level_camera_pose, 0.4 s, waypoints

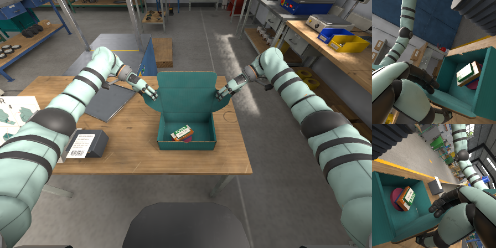R 164 407 450, -33 94 11, -86 -25 -45, 38, tips 12 14 105, 18 64 105, 4 65 105. L -158 408 454, 33 94 10, -84 25 48, 38, tips 13 -14 104, 17 -65 105, 4 -64 105. Base. Head 0 48. Camera 1406, 0 80 60, 100 0 0
R541602363467594511414475455038t500500500i500500500m500500500 L461602364533594510416525548038t500500500i500500500m500500500 B500500500 E500500

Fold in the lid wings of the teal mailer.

R540602359468592521406472482037t501500499i500499500m500499500 L461602360532592520406528520038i501500500m500499499 E499500
